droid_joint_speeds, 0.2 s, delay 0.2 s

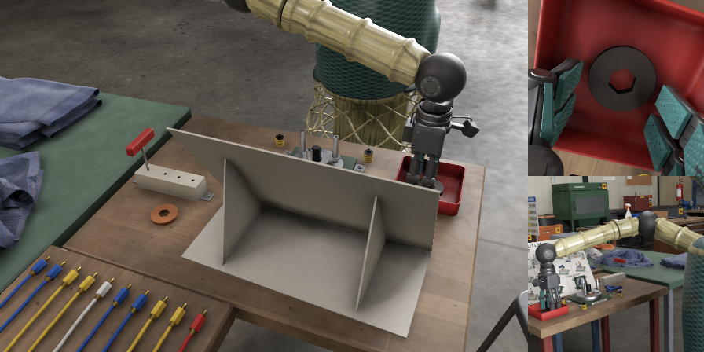R joints 111 -1 73 78 114 78 -15, 726 267 28, 0 0 -100, 100 -2 0, 68. Torso joints 426. Camera 1534 290 658, -71 -34 -62, -38 92 -7

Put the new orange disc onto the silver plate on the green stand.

[0.17, 0.19, 0.05, 0.07, 0.12, 0.14, 0.17, 0.39, -0.001]
